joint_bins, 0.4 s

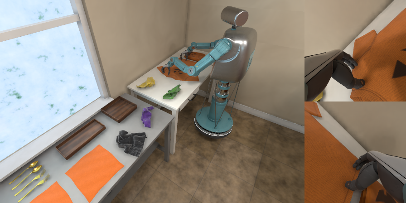R joints 46 26 -46 72 24 -57 35, 609 -226 816, 0 0 -100, 100 0 0, 50, tips 15 14 124, 21 79 125, 4 79 125. L joints 39 13 -28 72 11 -63 24, 609 192 816, 0 0 -100, -100 0 0, 49, tips 15 -15 124, 21 -79 125, 4 -79 125. Torso joints 338. Base. Camera -271 1543 1759, 48 -59 -65, -79 -61 -4

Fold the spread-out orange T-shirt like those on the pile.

128 128 128 129 128 128 128 23 129 148 124 127 115 125 128 121 126 128 128 128 129 128 128 128 35 129 111 125 128 140 126 128 134 126 128 128 128 128
